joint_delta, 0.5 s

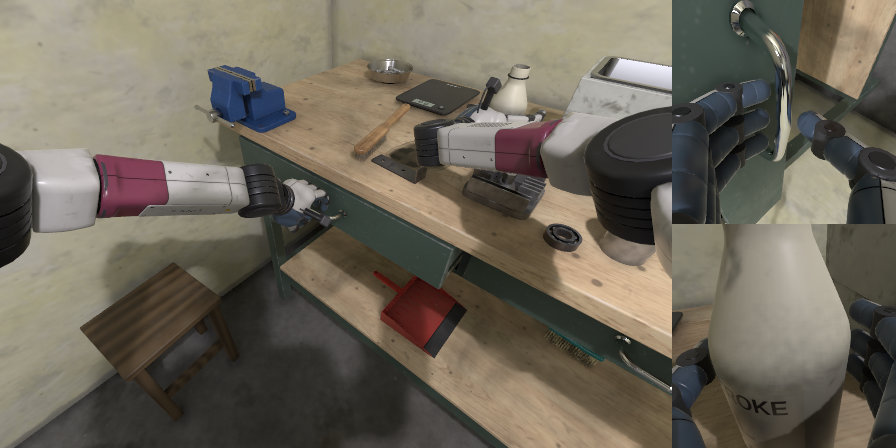R joints 107 16 56 48 25 82 23, 857 -405 986, 54 -84 -5, -84 -54 0, 93, tips 0 -56 145, 23 55 147, 0 55 147, -23 55 147. L joints 105 16 61 72 58 26 -136, 793 21 802, 63 -34 -70, -50 52 -69, 20, tips 0 19 144, 23 -19 146, 0 -19 146, -23 -19 146. Torso joints 137. Camera 217 -5 1282, 74 -4 -67, -6 -100 0

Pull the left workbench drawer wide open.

R486493499445500457490501t500500500i500500500m500500500r500500500 L497495499491502497497502t500502500i500500500m500500500r500500500
